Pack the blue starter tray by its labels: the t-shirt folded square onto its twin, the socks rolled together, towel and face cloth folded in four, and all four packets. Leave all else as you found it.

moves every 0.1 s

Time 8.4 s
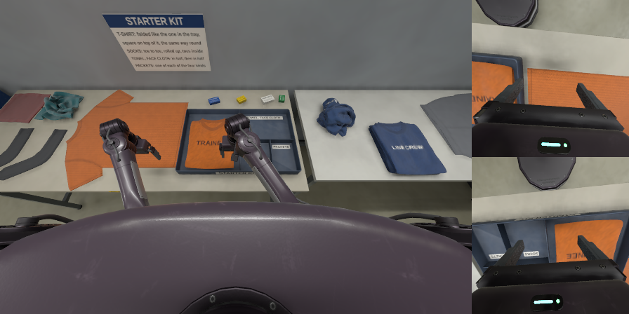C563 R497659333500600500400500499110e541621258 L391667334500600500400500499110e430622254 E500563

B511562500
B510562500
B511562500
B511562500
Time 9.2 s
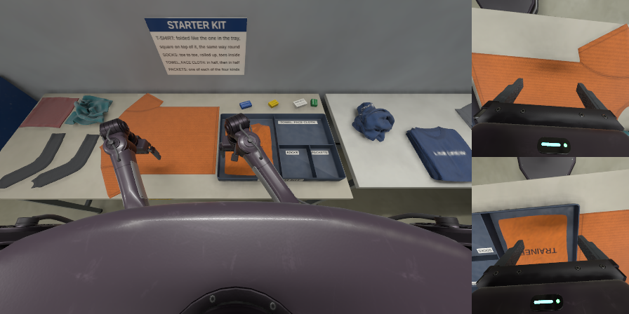C563 R497659333500600500400500499110e541621258 L391667334500600500400500499110e430622254 E500563

B511561500
B510560500
B510558501
B510557500
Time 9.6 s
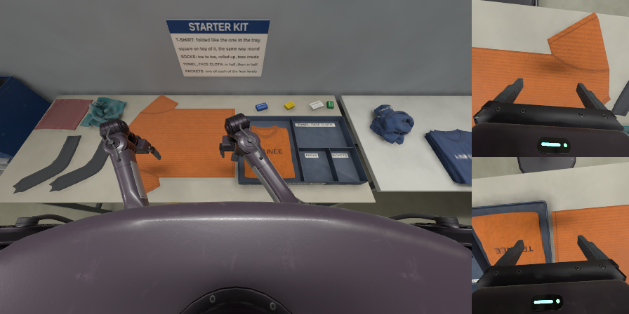C563 R497659333500600500400500499110e545621257 L392667334500600500400500499110e434622254 E500563

B510556500
B509554500
B509552500
B509550500
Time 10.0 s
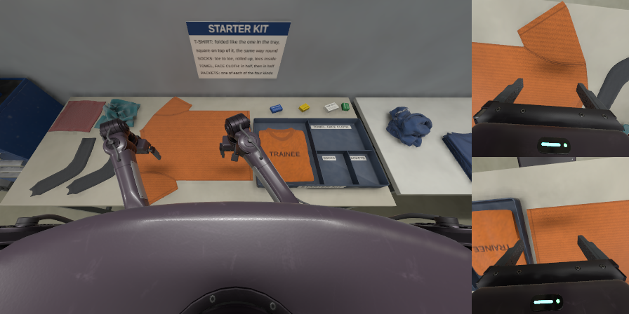C563 R497659333500600500400500499110e545621257 L392667334500600500400500499110e434622254 E500563

B509548500
B508546500
B507543500
B507541500
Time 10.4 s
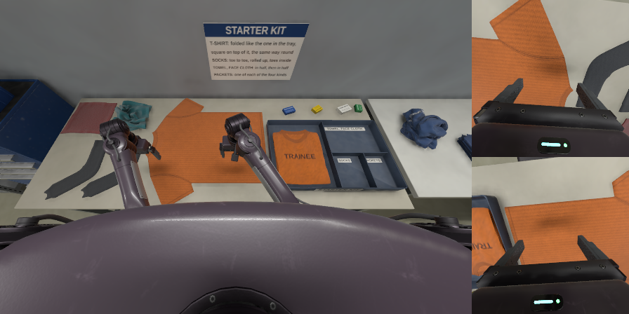C563 R497659333500600500400500499110e545621257 L392667333500600500400500499110e434622253 E500563

B507538500
B506535500
B506532500
B505529500
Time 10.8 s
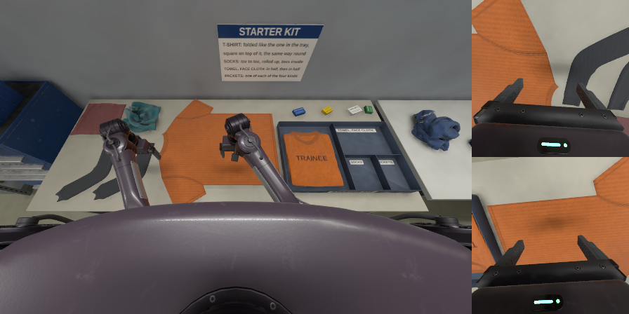C563 R497659333500600500400500499110e543621258 L392667334500600500400500499110e432622254 E500563

B505526500
B504523500
B503520500
B502516500
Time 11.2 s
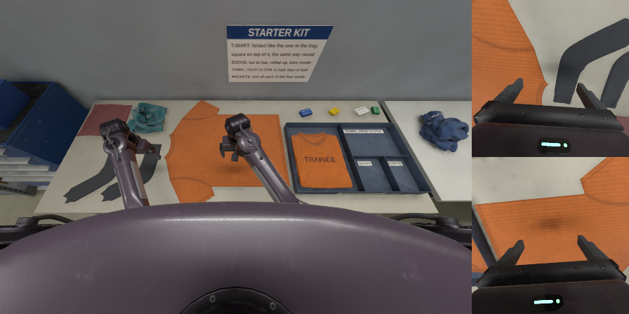C563 R497659333500600500400500499110e544621257 L392667334500600500400500499110e433622254 E500563

B502512500
B502509500
B501506500
hold
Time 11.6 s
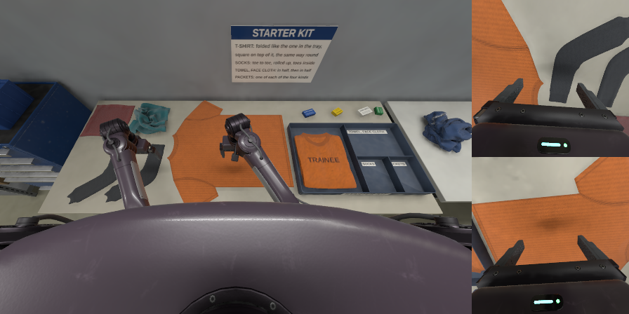C563 R497659333500600500400500499110e545621257 L392667334500600500400500499110e434622254 E500563

hold
hold
R506499498500497500500 L505498495500503500500
R510499497500494500500 L507498493500506500500
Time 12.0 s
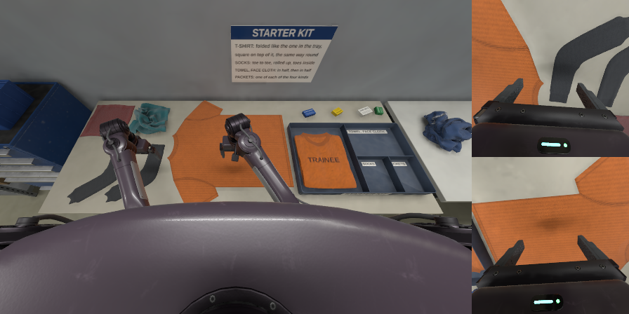C563 R498659333500600500400500497110e544621257 L392667333500600500400500501110e434622253 E500563

R508499497500495500500e497501495 L506498494500505500500
Re493500496
hold
Re492499499
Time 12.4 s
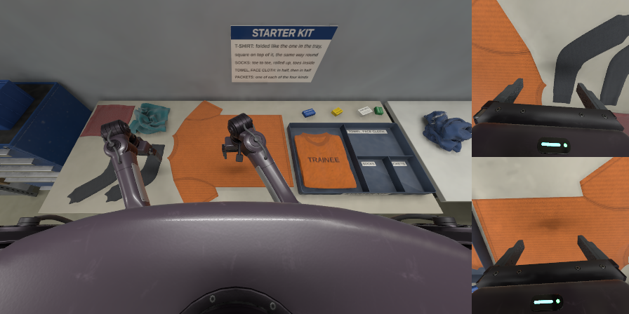C563 R500659333500600500400500493110e543621255 L393667332500600500400500506110e435622252 E500563

R506500498500497500493 L504498496500503500493
R517499495500490500500e495501491 L512497489500510500500
R519498494500489500487e496501491 L518496483501514500487
R511499496500494501500e497500496 L520495482501515500500
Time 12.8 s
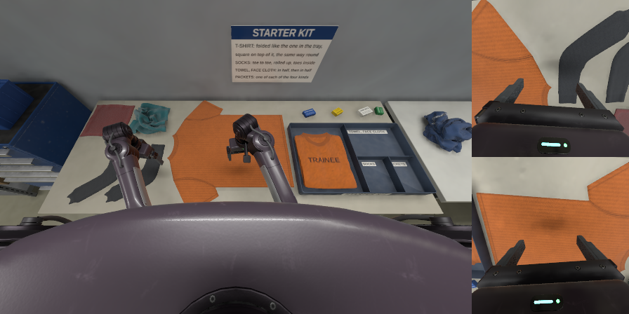C563 R505659332500600500402500482099e541621251 L398666328500600500402500518101e438623247 E500563

R504500498500498500500e499499501 L515496486500512500500
L506498494500506500500
hold
hold
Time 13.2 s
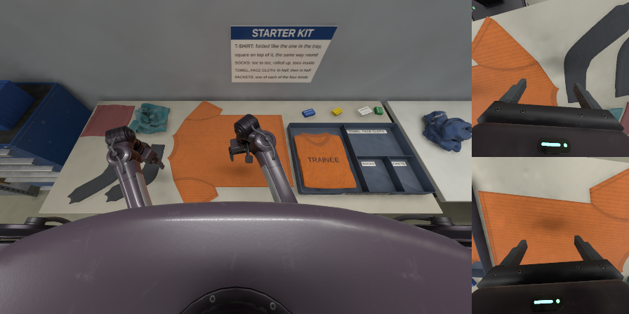C563 R505659332500600500402500480097e541622252 L401665325500600500404500529097e441623245 E500563

L501499499
hold
R502499498
hold
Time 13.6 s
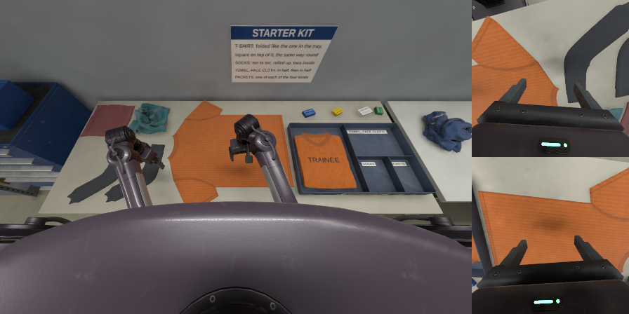C563 R505659332500600500402500481097e541622251 L401665325500600500404500529097e441623244 E500563

hold
hold
hold
hold
R502499498 L502498498
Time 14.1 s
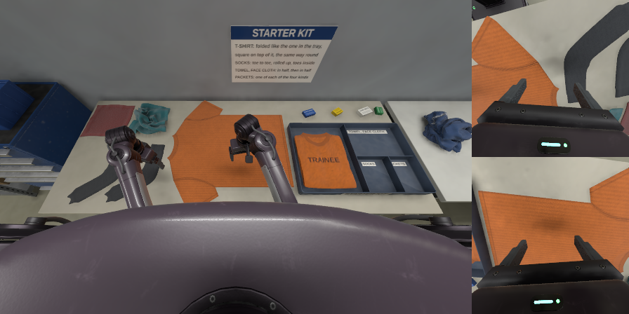C563 R505659332500600500402500481097e541622251 L401665325500600500404500529097e441623244 E500563

hold
hold
R501499499
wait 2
R501503499e499504501 L501503499e498504501
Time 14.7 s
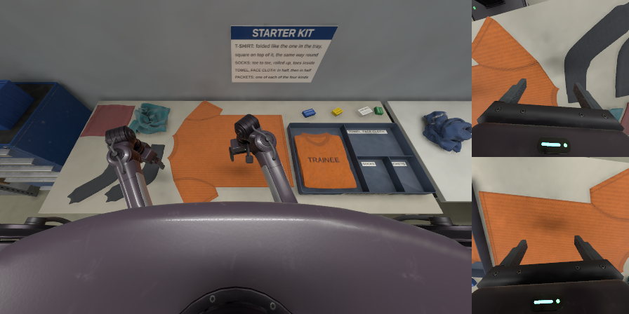C563 R505659332500600500402500481097e541621251 L401665325500600500404500529097e441623244 E500563

R501509499e499510501 L501509499e498510501
R501515499e500516501 L501515499e498517502
R501521499e500520501 L501520499e499520502
R501526499e501521501 L501525499e499521501
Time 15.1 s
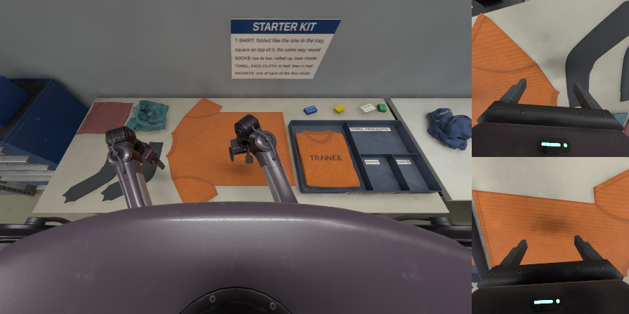C563 R505660332500600500402500481097e541622251 L401665325500600500404500529097e441623244 E500563

R501525499e501521501 L501525499e499521501
R501521499e500521501 L501521499e499521501
R501519499e499521501 L501518499e499521502
R501520499e500521501 L501520499e499521502
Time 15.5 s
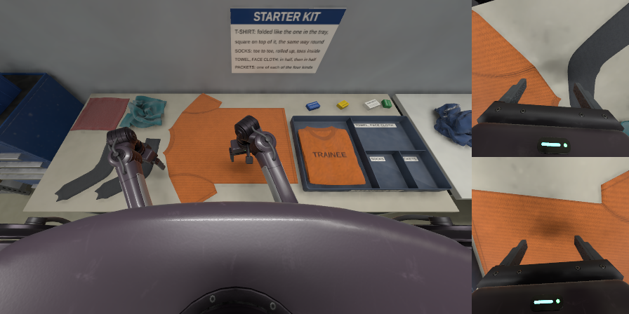C563 R505661332500600500402500481097e541620251 L401666325500600500404500529097e441622244 E500563

R501520499e500521501 L501520499e499521502
R501520499e499521501 L501520499e498521501
R500520499e499520501 L501519499e498521501
R500520499e500520501 L501520499e499520502
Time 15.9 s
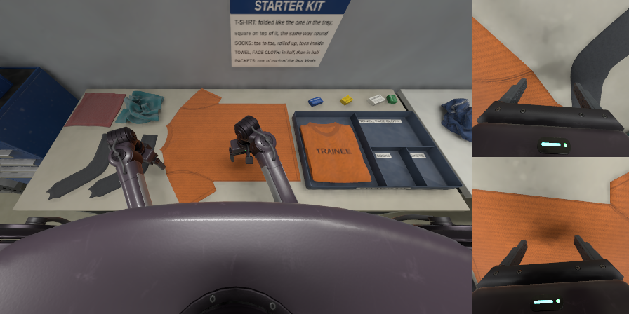C563 R505661331500600500402500481097e541621251 L401667325500600500404500529097e441622244 E500563

R501519499e500520501 L501518499e499520502
R501517499e499520501 L501517499e499520502
R501513499e497520501 L501513499e499520503
R501507499e497513501 L501507499e499513503
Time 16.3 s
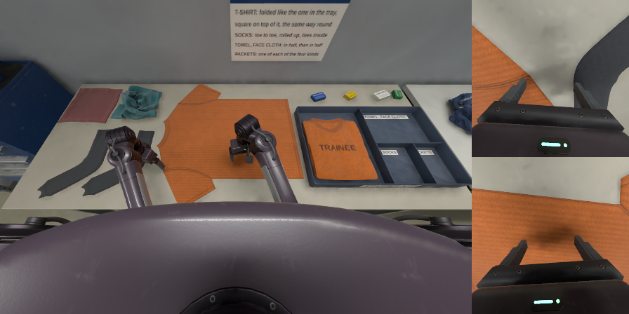C563 R505659331500600500402500481097e541621251 L401665325500600500404500529097e441622244 E500563

Le499504502
hold
hold
hold
hold
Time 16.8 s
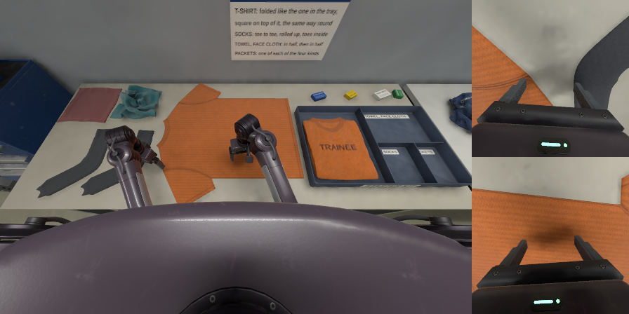C563 R505659332500600500402500481097e541622251 L401665325500600500404500529097e441623244 E500563

R508499498503497500500 L504497497500503500500
R517498497506495500493 L507493495500505501493
R527497495509492499500e514504483 L510490492500507501500
R533496495511490498488 L513488489500509500488
